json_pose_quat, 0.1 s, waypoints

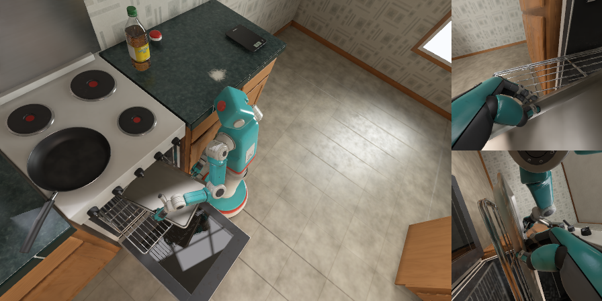R 137 238 586, 12 62 -78, -30 77 56, 0, tips 10 27 82, 15 35 82, 4 34 82, -7 29 37, -14 28 34. L 151 511 595, 62 16 -77, 27 -96 2, 1, tips 10 -20 82, 15 -33 82, 4 -29 81, -7 -29 37, -14 -29 34. Camera -138 621 1726, 18 -48 -86, -78 -60 18
{"right": {"position": [0.137, 0.238, 0.586], "rotation": [0.109, -0.124, 0.934, 0.316], "gripper": 0.000, "thumb": [0.010, 0.027, 0.082], "index": [0.015, 0.035, 0.082], "middle": [0.004, 0.034, 0.082], "ring": [-0.007, 0.029, 0.037], "little": [-0.014, 0.028, 0.034]}, "left": {"position": [0.151, 0.511, 0.595], "rotation": [0.038, -0.931, -0.131, -0.339], "gripper": 0.001, "thumb": [0.010, -0.020, 0.082], "index": [0.015, -0.033, 0.082], "middle": [0.004, -0.029, 0.081], "ring": [-0.007, -0.029, 0.037], "little": [-0.014, -0.029, 0.034]}}

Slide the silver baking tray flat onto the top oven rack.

{"right": {"position": [0.151, 0.239, 0.587], "rotation": [0.111, -0.119, 0.936, 0.314], "thumb": [0.015, 0.063, 0.052], "index": [0.012, 0.021, 0.074], "middle": [0.001, 0.012, 0.060], "ring": [-0.007, 0.029, 0.036]}, "left": {"position": [0.182, 0.510, 0.595], "rotation": [0.029, -0.932, -0.107, -0.345], "thumb": [0.016, -0.058, 0.053], "index": [0.008, -0.008, 0.063], "middle": [0.003, -0.021, 0.075], "ring": [-0.006, -0.028, 0.037], "little": [-0.014, -0.028, 0.033]}}
